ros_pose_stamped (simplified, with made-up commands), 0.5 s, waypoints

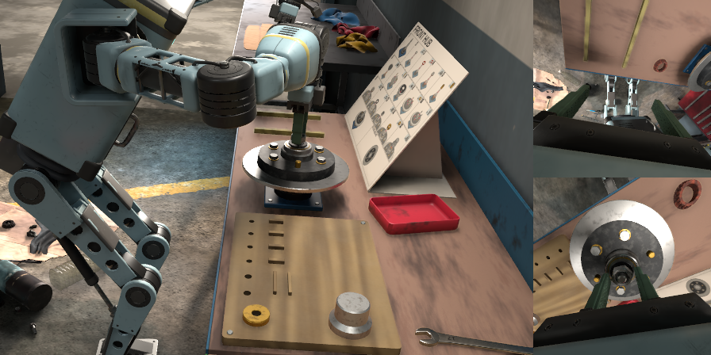R 467 -214 137, 0 0 -100, 25 97 0, 42. L 419 226 209, -24 -27 -93, 5 -96 27, 110. Base. Camera 346 -1474 654, 4 89 -45, 100 -1 7
right_pose: {position: {x: 0.4672, y: -0.2135, z: 0.1371}, orientation: {x: -0.125, y: -0.992, z: 0.000, w: 0.000}}
right_gripper: {position: 0.0424}
left_pose: {position: {x: 0.4192, y: 0.2260, z: 0.2090}, orientation: {x: 0.983, y: 0.010, z: -0.123, w: 0.138}}
left_gripper: {position: 0.1100}
base: {forward: 0.0000, left: 0.0000, turn_left: 0.000}

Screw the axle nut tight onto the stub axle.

right_pose: {position: {x: 0.4669, y: -0.2138, z: 0.1379}, orientation: {x: 0.400, y: -0.916, z: -0.001, w: 0.001}}
left_pose: {position: {x: 0.4191, y: 0.2255, z: 0.2097}, orientation: {x: 0.983, y: 0.012, z: -0.123, w: 0.138}}
base: {forward: 0.0000, left: -0.0001, turn_left: 0.000}
